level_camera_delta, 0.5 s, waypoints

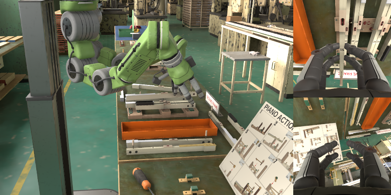R 159 324 930, 50 82 29, -17 -24 96, 22, tips 18 -19 146, 18 19 146, -18 19 146, -18 -19 146. L 165 503 1481, 2 100 0, -10 1 100, 6, tips 19 10 146, 18 -11 146, -18 -11 146, -18 10 146. Base. Camera 634, 0 34 94, 100 0 0

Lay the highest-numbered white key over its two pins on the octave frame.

R500500499500500500499t500500500i500500500m500500500r500500500 L500514500500500500494t500473484i500538475m500538475r500463475 B500500500
